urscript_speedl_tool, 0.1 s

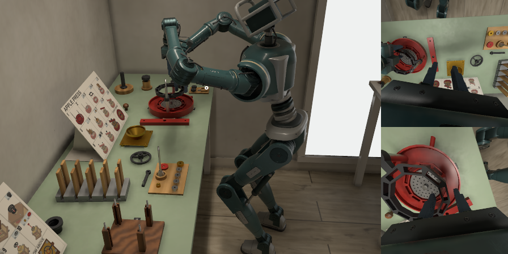R -78 843 1838, 0 100 0, 91 1 -41, 44. L -104 644 1611, 0 100 -1, -38 0 -92, 34. Base. Camera 973, -2 51 86, 100 4 0

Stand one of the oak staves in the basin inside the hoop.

speedl(in_tool([0.141, 0.009, -0.170, 0.00, 0.00, 0.00]), a=5) # right
rq_move(153) # right
speedl(in_tool([-0.027, 0.137, 0.027, -0.02, 0.06, -1.08]), a=5) # left
rq_move(176) # left
set_base([0.000, 0.000, 0.00])
